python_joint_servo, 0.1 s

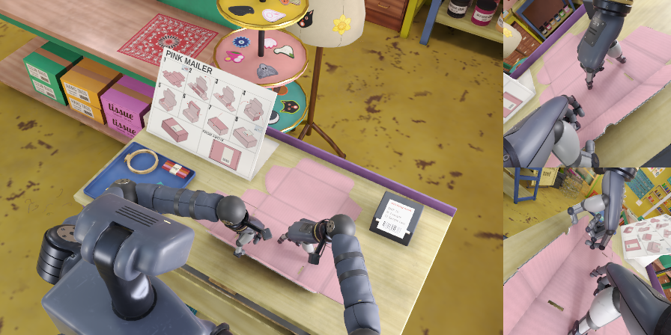R joints 53 30 -59 81 86 -69 -54, 542 -78 872, 3 0 -100, -1 100 0, 73, tips 14 -13 123, 14 107 123, 6 44 75, -10 40 66, -21 39 60. L joints 55 24 -69 110 44 -96 71, 449 29 904, -31 -2 -95, -95 5 30, 29, tips 15 -17 106, 16 -79 108, 6 -44 74, -10 -41 66, -21 -39 59. Torso joints 721. Base. Camera -199 -405 2190, 54 35 -76, 56 -83 1
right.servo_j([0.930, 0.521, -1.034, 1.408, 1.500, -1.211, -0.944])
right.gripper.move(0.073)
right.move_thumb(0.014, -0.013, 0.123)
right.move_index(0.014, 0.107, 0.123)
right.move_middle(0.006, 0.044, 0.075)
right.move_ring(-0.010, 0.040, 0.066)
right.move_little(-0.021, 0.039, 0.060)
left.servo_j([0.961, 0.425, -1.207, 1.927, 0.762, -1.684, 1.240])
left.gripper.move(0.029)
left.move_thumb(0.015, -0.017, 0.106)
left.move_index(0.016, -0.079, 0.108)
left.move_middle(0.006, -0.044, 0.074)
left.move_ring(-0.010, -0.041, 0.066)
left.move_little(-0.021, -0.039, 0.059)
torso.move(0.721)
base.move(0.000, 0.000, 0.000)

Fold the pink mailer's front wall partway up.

right.servo_j([0.911, 0.508, -1.043, 1.363, 1.514, -1.211, -0.994])
right.gripper.move(0.058)
right.move_thumb(0.014, 0.003, 0.127)
right.move_index(0.020, 0.092, 0.128)
right.move_ring(-0.011, 0.040, 0.066)
left.servo_j([0.962, 0.434, -1.227, 1.978, 0.696, -1.699, 1.277])
left.gripper.move(0.026)
left.move_thumb(0.017, -0.018, 0.104)
left.move_index(0.015, -0.078, 0.107)
left.move_middle(0.006, -0.044, 0.075)
left.move_little(-0.022, -0.039, 0.060)
torso.move(0.720)
base.move(0.000, 0.000, -0.001)
